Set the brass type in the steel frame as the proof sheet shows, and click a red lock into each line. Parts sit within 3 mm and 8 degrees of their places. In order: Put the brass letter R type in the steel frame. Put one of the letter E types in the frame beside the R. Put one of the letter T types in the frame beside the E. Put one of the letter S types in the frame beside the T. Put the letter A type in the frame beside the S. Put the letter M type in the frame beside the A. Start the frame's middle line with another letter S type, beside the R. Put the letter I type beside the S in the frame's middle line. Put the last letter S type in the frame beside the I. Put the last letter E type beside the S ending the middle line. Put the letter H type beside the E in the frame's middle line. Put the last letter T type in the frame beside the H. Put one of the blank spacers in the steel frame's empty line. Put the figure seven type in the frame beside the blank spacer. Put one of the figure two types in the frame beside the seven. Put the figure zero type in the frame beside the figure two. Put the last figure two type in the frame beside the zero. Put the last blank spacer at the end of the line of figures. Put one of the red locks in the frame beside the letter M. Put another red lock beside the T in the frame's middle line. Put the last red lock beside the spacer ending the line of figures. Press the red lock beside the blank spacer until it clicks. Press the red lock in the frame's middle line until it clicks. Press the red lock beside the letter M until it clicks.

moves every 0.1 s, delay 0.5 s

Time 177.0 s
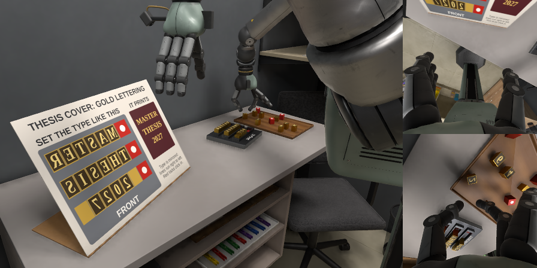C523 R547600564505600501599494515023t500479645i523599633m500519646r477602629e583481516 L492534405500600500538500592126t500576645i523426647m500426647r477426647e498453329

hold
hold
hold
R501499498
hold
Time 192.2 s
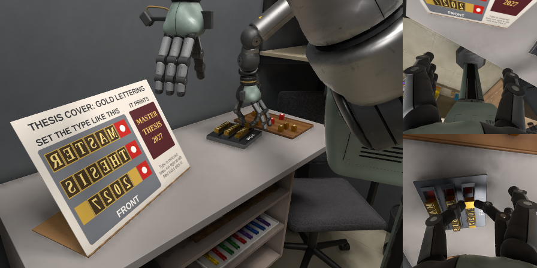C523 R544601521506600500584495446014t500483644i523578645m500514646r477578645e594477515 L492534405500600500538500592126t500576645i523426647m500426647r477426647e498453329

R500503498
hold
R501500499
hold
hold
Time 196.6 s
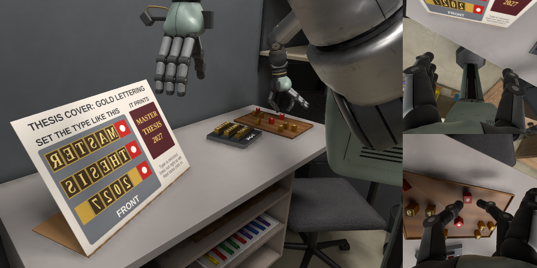C523 R588603569517598493591482462025t500478645i523601631m500521647r477602629e602483518 L492534405500600500538500592126t500576645i523426647m500426647r477426647e498453329

R501508499
R501505498
R500502498500500500500
hold
hold
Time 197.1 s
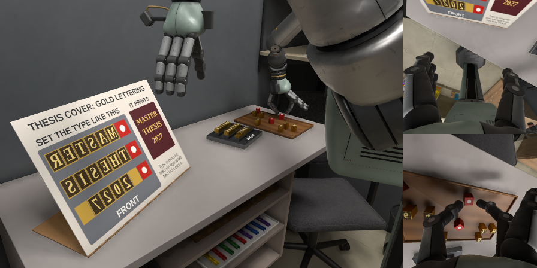C523 R588606569517598493591481463025t500478645i523601631m500521647r477602629e602486519 L492534405500600500538500592126t500576645i523426647m500426647r477426647e498453329

hold
Rt500503500i500502498m500497500
Rt500504500m500495500
Rt500504500
Rt500504500i500502498m500495500
Rt500502500m500498500
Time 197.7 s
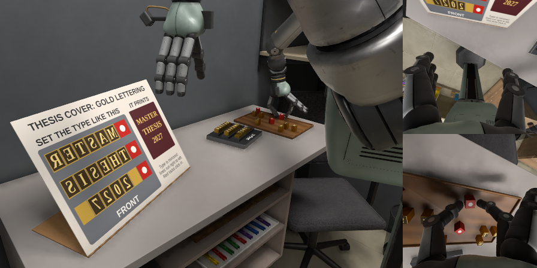C523 R588608569517598493591481463024t500478645i523601631m500520647r477602629e601487520 L492534405500600500538500592126t500576645i523426647m500426647r477426647e498453329

Rt500504499i500501499m500492497r500499501
Rt500510496i500498501m500484493r500494505
Rt500514494i500495504m500478489
R501494499i500494505m500480491r500494505
R501486499t500515494i500495504m500480491r500494505
R498478498i500497502m500480492r500494505
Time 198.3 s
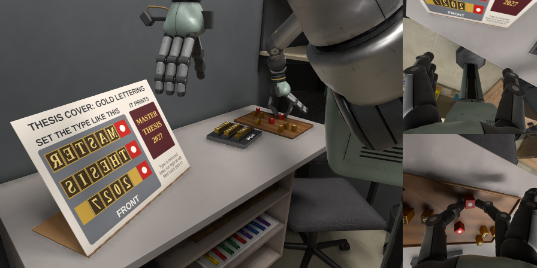C523 R588608569517598493591481463017t500482645i523600631m500516647r477602629e601487520 L492534405500600500538500592126t500576645i523426647m500426647r477426647e498453329

R495474495i500497502r500493505
R487474491
R476479485500501501500i500497502
R466486480r500497502
R461492477500501501500r500496502
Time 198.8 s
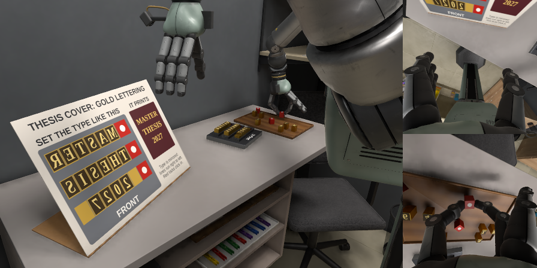C523 R588603569517598493591481463014t500483644i523591638m500514645r477594636e602484519 L492534405500600500538500592126t500576645i523426647m500426647r477426647e498453329

R459496475
R458498475500502501500
R458499475r500497502
R458499475500501501500r500496502
R458499475500501501500
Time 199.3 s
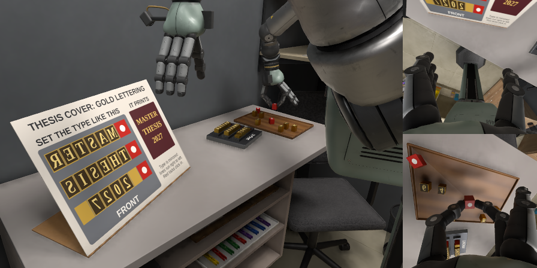C523 R573594561516598493591482462014t500483644i523588641m500514646r477587641e598477515 L492534405500600500538500592126t500576645i523426647m500426647r477426647e498453329

R458500475500502501500
R459501475
R462502477500501502500r500498501
R466503480501501502500
R474503484e484509501
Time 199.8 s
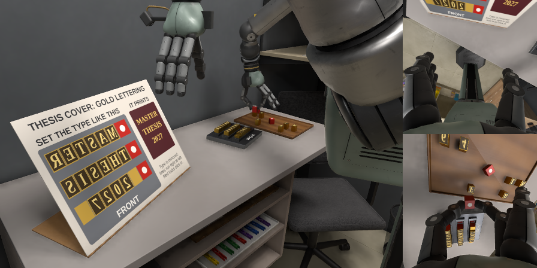C523 R550594548515599493590483459014t500483644i523587641m500514646r477581644e588476514 L492534405500600500538500592126t500576645i523426647m500426647r477426647e498453329

R483502489e491511503
R493501494e495507502
R498500497
hold
hold
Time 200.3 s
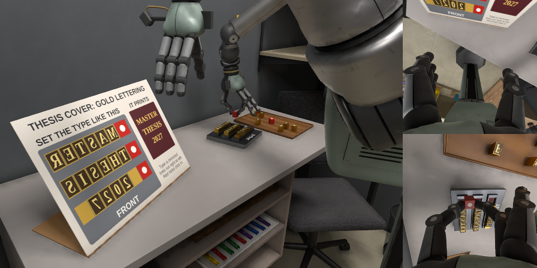C523 R530596537514599494589485457014t500483644i523587641m500514646r477579645e576479513 L492534405500600500538500592126t500576645i523426647m500426647r477426647e498453329

hold
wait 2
R501499499
hold
hold
R501500498501502501500
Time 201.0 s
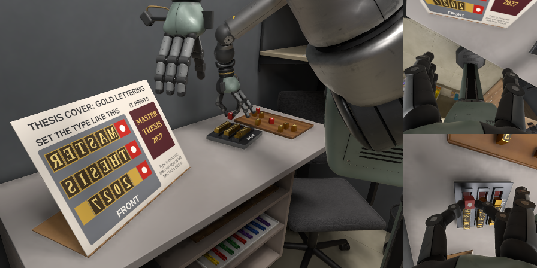C523 R528596536514599494589485457014t500483644i523587641m500514646r477579645e575480514 L492534405500600500538500592126t500576645i523426647m500426647r477426647e498453329

R500502498503503503500
R500503497504503504500
R500504497502502503500
R500504497
R500505498
R500505498
R500504498
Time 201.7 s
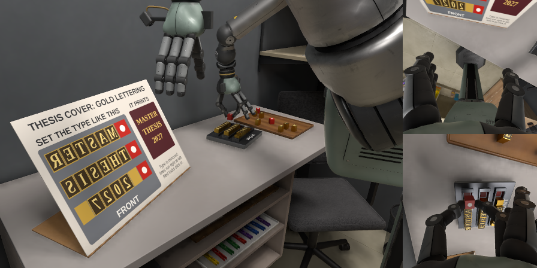C523 R528598536510599497588490454014t500483644i523587641m500514646r477579645e578481515 L492534405500600500538500592126t500576645i523426647m500426647r477426647e498453329

R501504499
R501504499
R501504499
R501503498
R501503498
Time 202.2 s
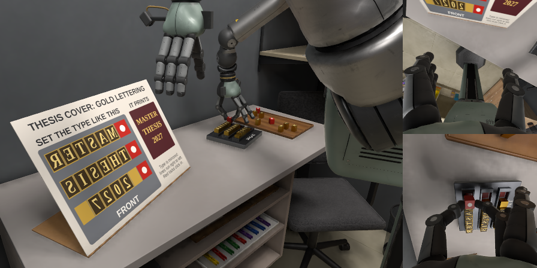C523 R527601535509600497588490453014t500483644i523587641m500514646r477579645e578482516 L492534405500600500538500592126t500576645i523426647m500426647r477426647e498453329

R500502499
R501501499
hold
hold
Rt500513495m500482493
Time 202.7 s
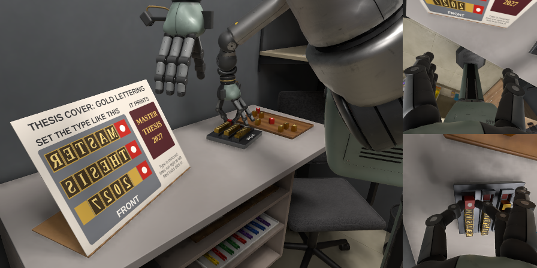C523 R527603535509600497588490453014t500483644i523587641m500514646r477579645e577484516 L492534405500600500538500592126t500576645i523426647m500426647r477426647e498453329

Rt500506498m500492497
Rt500499500m500499500
Rm500501500
Rt500499500
Rm500501500
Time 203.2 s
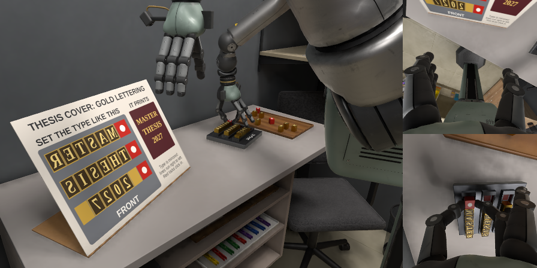C523 R527604535509600497588490453014t500483644i523587641m500515646r477579645e577484516 L492534405500600500538500592126t500576645i523426647m500426647r477426647e498453329

Rt500498500m500501500
Rm500502499
Rt500498499
Rt500499500i500503498m500502500r500504498
Ri500508494r500513492
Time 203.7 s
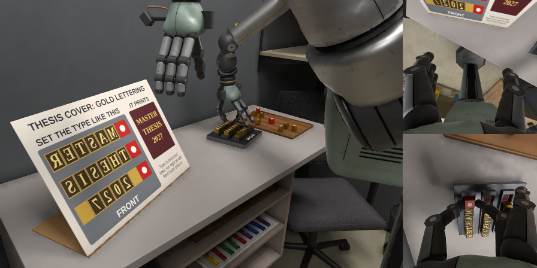C523 R527604535509600497588490453018t500481645i523587641m500517647r477579645e577484516 L492534405500600500538500592126t500576645i523426647m500426647r477426647e498453329

R500495499i500511491r500517489
R500489499t500499500i500511491m500501500r500516489
R503485500i500508493r500511492
R506485501501498500500i500506496m500501500r500507494
R515488505500494500500r500505496
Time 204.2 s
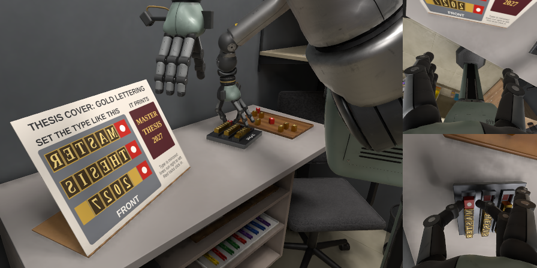C523 R528604535509600497588490453022t500479644i523590639m500519646r477583643e577484516 L492534405500600500538500592126t500576645i523426647m500426647r477426647e498453329

R526491510500489501500
R534495513500486501500
R538497515500485501500
R541498516500484500500
R540499515500483500500
